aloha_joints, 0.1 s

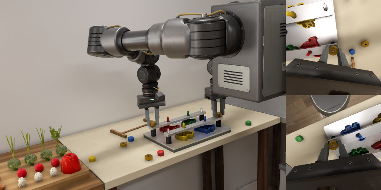R joints 99 6 -122 124 -59 -9 -150, 371 -92 918, 0 0 -100, 13 99 0, 29. L joints 91 26 -109 107 -72 -4 148, 477 185 918, 0 0 -100, 38 93 0, 27. Torso joints 797. Base. Camera -558 850 1347, 83 -50 -24, -53 -84 -8
[1.585, 0.457, -1.901, 1.873, -1.255, -0.077, 2.586, 0.25, 1.731, 0.108, -2.133, 2.163, -1.024, -0.156, -2.615, 0.26, 0.797, 0.000, 0.000, 0.000]

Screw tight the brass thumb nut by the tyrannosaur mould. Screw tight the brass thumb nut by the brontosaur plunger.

[1.609, 0.455, -1.918, 1.878, -1.245, -0.060, 2.282, 0.17, 1.736, 0.115, -2.113, 2.172, -1.042, -0.147, -2.303, 0.17, 0.791, 0.000, 0.000, 0.000]
